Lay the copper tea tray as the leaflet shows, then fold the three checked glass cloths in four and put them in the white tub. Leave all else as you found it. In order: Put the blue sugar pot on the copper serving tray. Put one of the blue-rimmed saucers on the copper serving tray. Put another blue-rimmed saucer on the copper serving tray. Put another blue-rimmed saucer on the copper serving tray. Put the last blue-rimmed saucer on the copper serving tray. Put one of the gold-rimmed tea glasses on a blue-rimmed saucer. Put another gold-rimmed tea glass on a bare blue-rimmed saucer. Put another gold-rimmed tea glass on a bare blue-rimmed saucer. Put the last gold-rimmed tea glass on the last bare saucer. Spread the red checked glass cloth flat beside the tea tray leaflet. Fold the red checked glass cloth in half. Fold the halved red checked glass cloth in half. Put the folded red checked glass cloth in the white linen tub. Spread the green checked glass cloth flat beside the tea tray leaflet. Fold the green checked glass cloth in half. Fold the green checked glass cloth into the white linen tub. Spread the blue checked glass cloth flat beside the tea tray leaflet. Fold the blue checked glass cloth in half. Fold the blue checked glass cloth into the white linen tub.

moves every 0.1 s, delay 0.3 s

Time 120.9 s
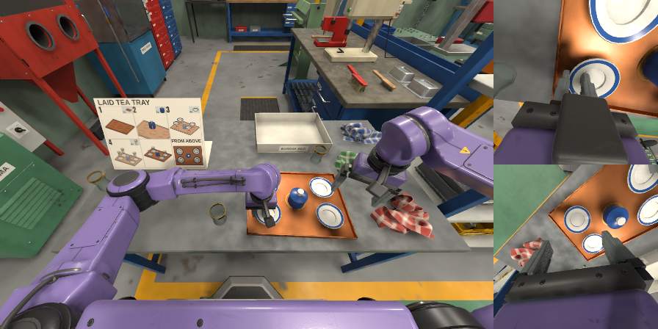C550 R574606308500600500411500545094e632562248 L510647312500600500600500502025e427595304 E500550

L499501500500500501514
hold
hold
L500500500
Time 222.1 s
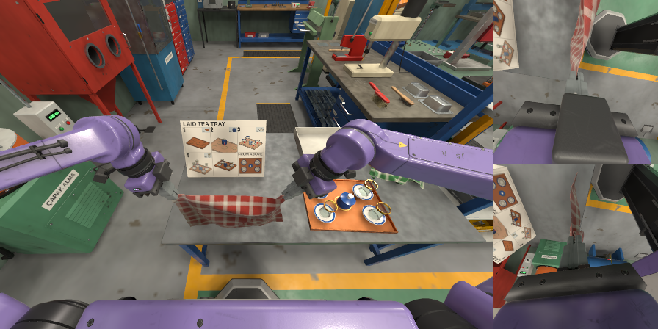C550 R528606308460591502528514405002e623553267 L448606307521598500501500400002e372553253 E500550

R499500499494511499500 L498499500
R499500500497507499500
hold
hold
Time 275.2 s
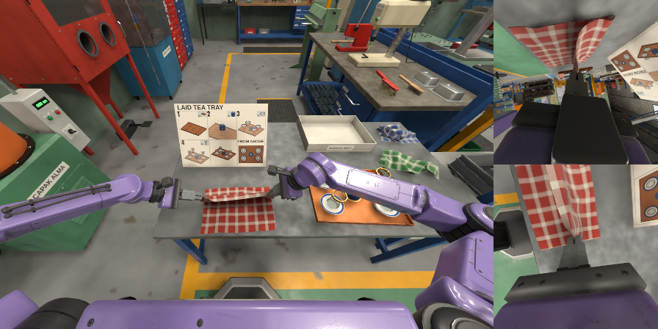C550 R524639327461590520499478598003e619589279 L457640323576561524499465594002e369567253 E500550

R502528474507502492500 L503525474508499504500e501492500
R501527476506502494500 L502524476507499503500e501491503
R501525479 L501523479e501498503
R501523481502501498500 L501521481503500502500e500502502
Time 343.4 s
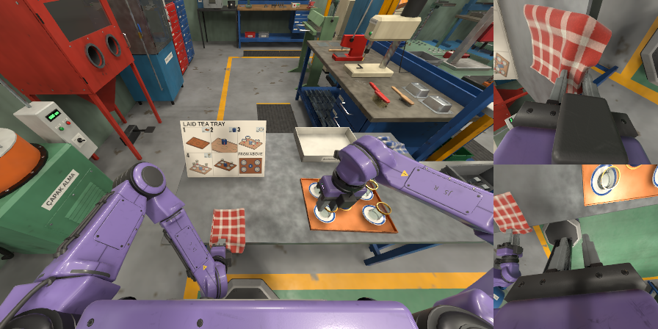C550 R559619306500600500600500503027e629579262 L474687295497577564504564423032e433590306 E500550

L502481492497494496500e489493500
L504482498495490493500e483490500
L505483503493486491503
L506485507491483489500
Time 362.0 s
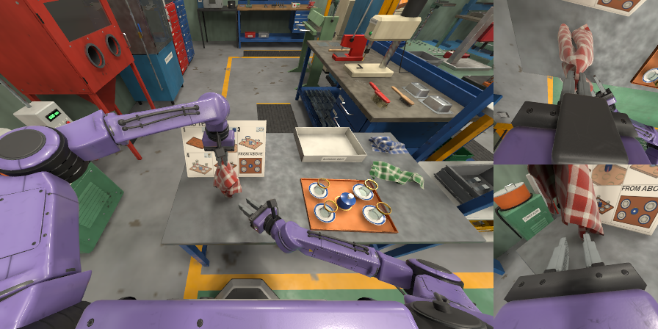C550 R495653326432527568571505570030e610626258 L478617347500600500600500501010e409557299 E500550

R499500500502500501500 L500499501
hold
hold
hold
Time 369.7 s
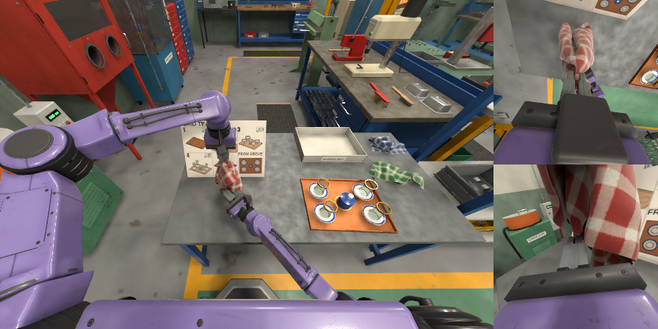C550 R472657344429500570570500571002e566649242 L479617350500600500600500501010e411558299 E500550

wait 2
R502500499500499498500 L500502499
R506500497499499496500 L499506499500501500500
R514501495498499493500 L499512499500503500500
R524505493496499489500 L499517499500504500500
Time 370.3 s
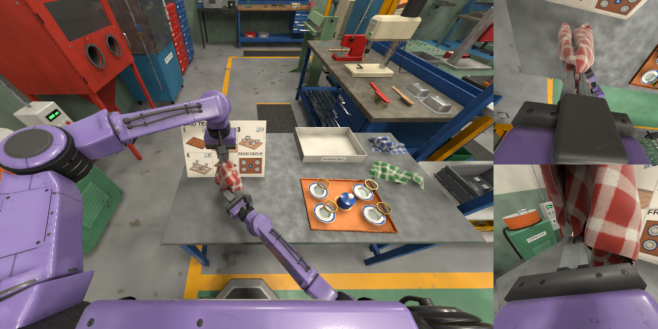C550 R472657344429500570570500571002e566649242 L479617350500600500600500501010e411558299 E500550

R534510490495499485500 L499523498500506500500
R540513488493499481500 L497527497500506500500e495516502
R542512485493498478500 L497529495500507500500e495518502
R540510484493498477500 L497529494500508500500
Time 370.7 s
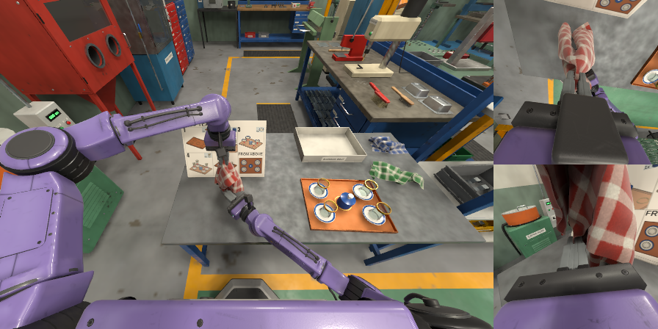C550 R474657342428504569569497572002e581645254 L478620349500600500600500499010e411559300 E500550

R537508483494496476500 L498529493500508500500
R534505482495495476500 L499529492500508500500
R531503481496494476500 L500528491500508500500
R529501480496493476500 L500528490500508500500e497516501
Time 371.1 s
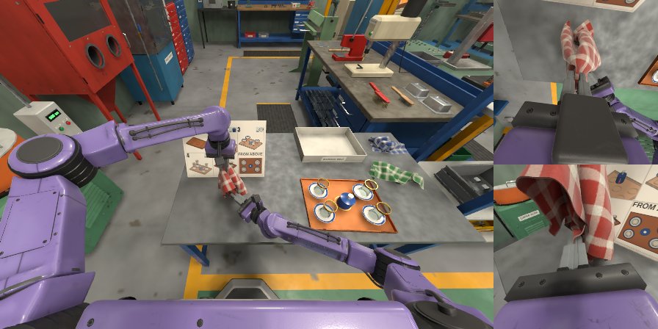C550 R486660339430522568567488573002e599630268 L477628348500600500600500492010e409564300 E500550

R527500479496493476500 L500528489500508500500e496516500
R526500479496492477500 L501528488500508500500e496517500
R525500479495491477500 L503527487500507500500
R524501478495490477500 L505527486500507500500
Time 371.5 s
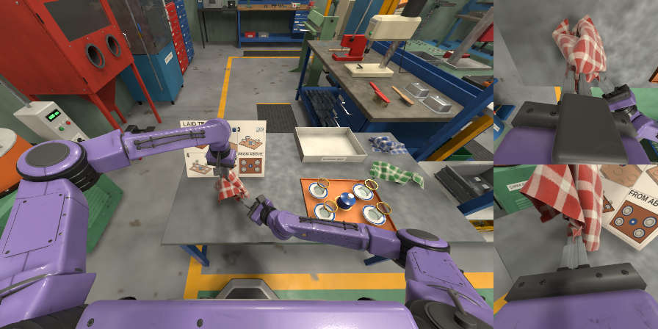C550 R496661333435542563559476577002e609615276 L477636346500600500599500484010e408567300 E500550

R522501478495489478500 L507527485500507500500
R521501477495489478500 L507527484500507500500
R518501479495490480500 L507525485500506500500
R516501481496491482500 L506522486500506500500e501513501
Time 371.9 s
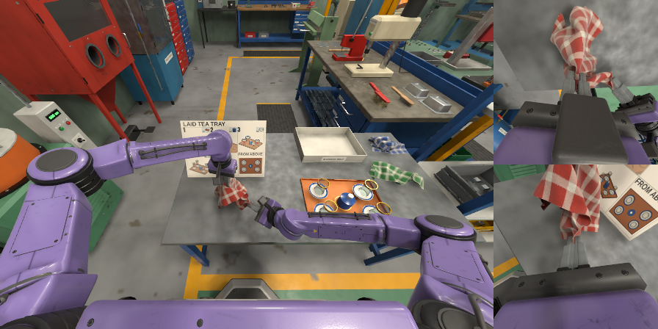C550 R504662327442559556546467582002e614603279 L478645342500600500597500476010e407572300 E500550

R512501485496492486500 L505518489
R509500490497494490500 L504513492500503500500
R505500494498496494500
hold
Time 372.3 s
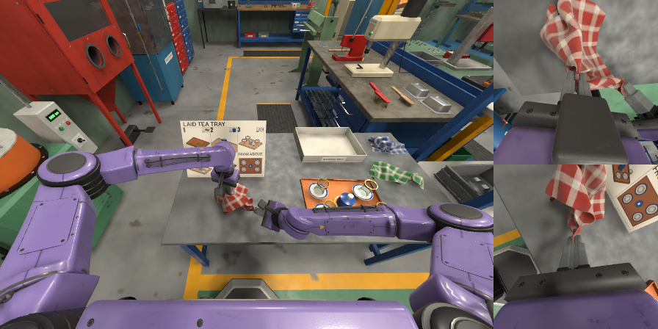C550 R510662321451573547530463588002e615593282 L480653338500600500595500470010e408576301 E500550

hold
hold
hold
hold
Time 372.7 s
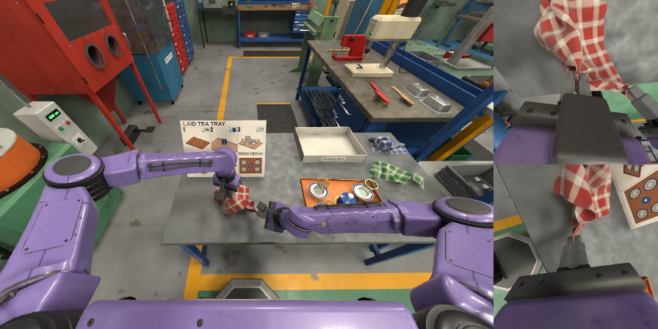C550 R513662319456579543523463590002e615590283 L481656336500600500594500467010e408577301 E500550

hold
R501500500 L501502500
R503502501 L504505501
R506504501499500499500 L507509501
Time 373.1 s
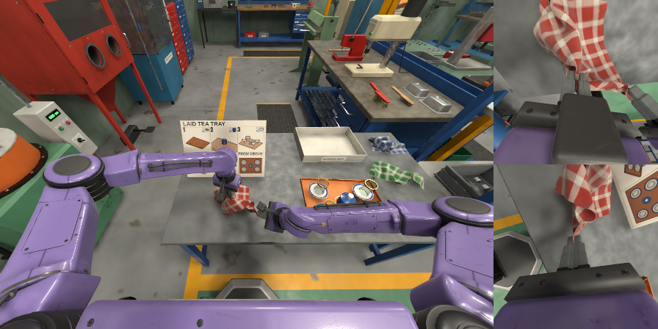C550 R513662318456579543522463590002e615590283 L481656336500600500594500467010e408577301 E500550

R509507502 L512513502
R513508503498500498500 L516517503
R517510504498500497500 L520519504
R521510504497499497500 L523518505e523514507
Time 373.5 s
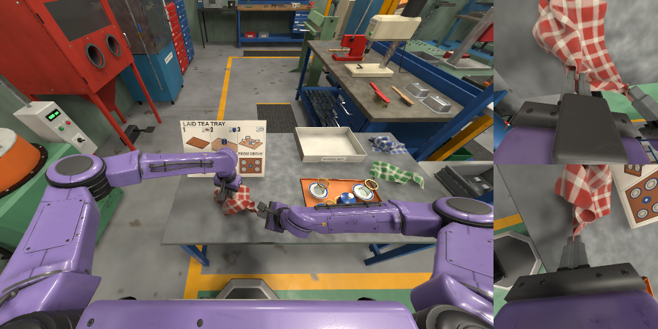C550 R514663319456579543522463590002e616590283 L482657336500600500594500467010e409578302 E500550

R524510505497499497500 L526516505
R526508505497500497500 L528514505
R528508505497500497500 L529513505
R528507504497500497500 L529513505
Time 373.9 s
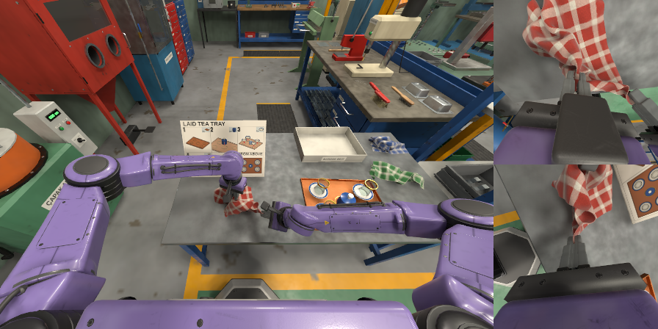C550 R517665320457580542522464591002e617589281 L486661337500600500594500467010e415581304 E500550

R528506504497500497500e512495484 L528514505e529513504
R526505502 L528516504
R525505502498500498500 L527517504
R524505501498500498500 L527518503
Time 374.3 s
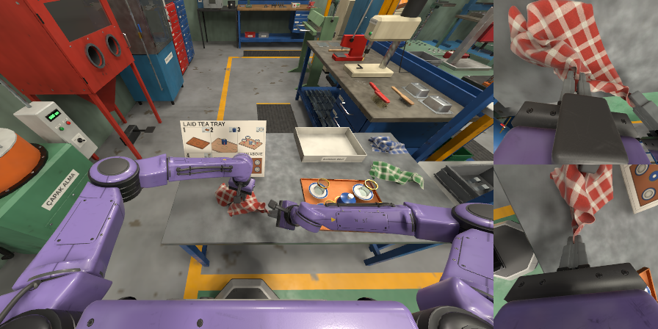C550 R526668321460583539520467592002e620587278 L495667339500600500594500467010e423584306 E500550

R524504501498500498500 L526519503
R523504501498500498500 L525518502
R520503501 L522515502
R516503501499500498500 L517512502e518512497
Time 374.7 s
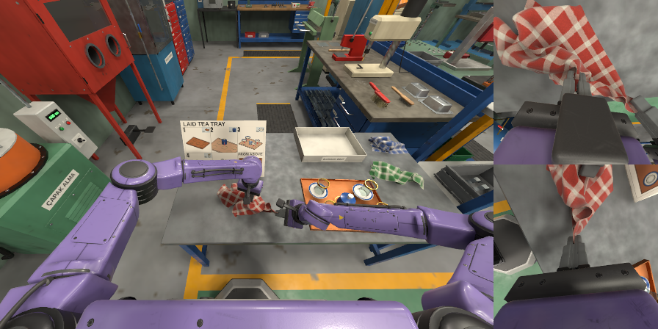C550 R533670322462585537519468593002e624586273 L504671340500600500594500467010e432588306 E500550

R511502501 L512508502
L507505501
hold
hold
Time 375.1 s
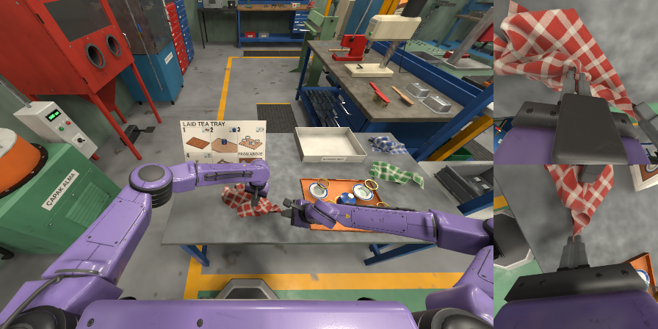C550 R540671322463586536519469593002e626584269 L510676341500600500594500467010e440592306 E500550

hold
hold
L500500500500500500510
L500500500500500500508
hold
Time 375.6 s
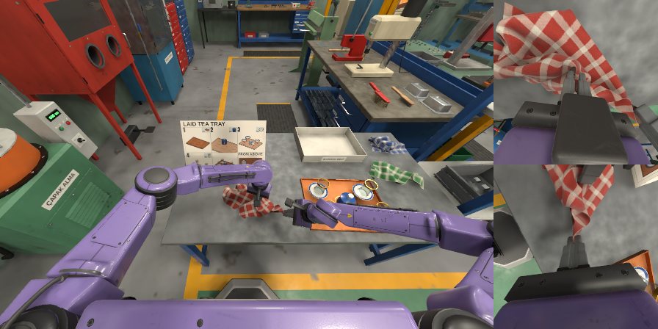C550 R541671323464586535519470593002e626584268 L512678341500600500594500467010e442593306 E500550

hold
L499499500500501500511
L498498500
L496493499500504500512
